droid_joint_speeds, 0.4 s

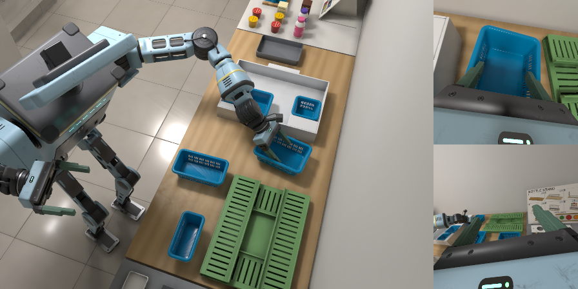R joints 37 91 31 143 69 -41 -131, 433 -256 396, 88 47 -7, 47 -88 2, 110. L joints 127 47 -114 80 -124 39 61, 736 366 54, 74 6 -67, 9 -100 0, 87. Torso joints 386. Base. Camera 961 -455 1258, -30 48 -82, 83 55 2

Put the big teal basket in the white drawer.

[-0.03, -0.03, -0.03, 0.02, -0.06, 0.00, 0.01, 0.00, 0.22, 0.09, 0.09, 0.08, 0.29, 0.22, -0.30, 0.19, 0.014, 0.000, 0.000, 0.000]
